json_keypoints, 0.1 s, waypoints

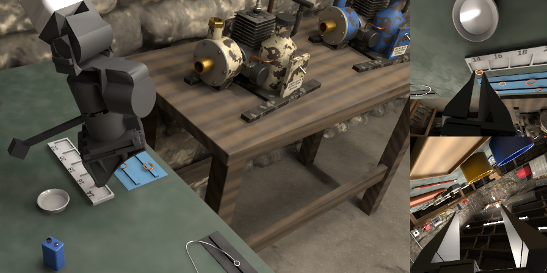R 351 -302 933, 93 25 -29, -16 94 28, 75. L 333 157 854, 30 7 -95, -22 98 0, 13. Camera 436 -435 1399, 8 80 -59, 99 0 14
{"right": {"points": [239.7, -331.6, 966.9, 358.6, -346.9, 919.1, 343.0, -257.1, 945.9]}, "left": {"points": [296.7, 149.3, 967.8, 329.3, 173.4, 853.7, 336.5, 141.1, 853.7]}}

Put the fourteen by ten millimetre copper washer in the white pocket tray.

{"left": {"points": [298.6, 148.2, 960.3, 331.3, 171.7, 846.1, 338.3, 140.4, 846.1]}}
